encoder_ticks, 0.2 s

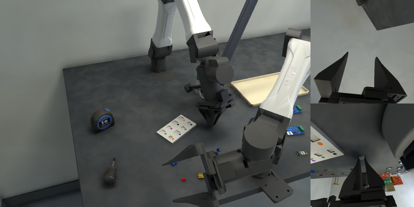R joints 86 16 113 23 83 -13, 75 96 17, -10 47 -88, -98 -20 0, 13. L joints -29 -40 165 -20 47 31, 346 307 131, 95 -25 -19, 7 76 -64, 75. Camera 546 619 640, -36 -70 -62, -89 46 0
3028,2225,3336,2313,2987,1895,13,1719,1595,3925,1820,2587,2397,75

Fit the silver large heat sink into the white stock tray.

3025,2215,3322,2344,2984,1892,11,1719,1595,3925,1820,2587,2397,75
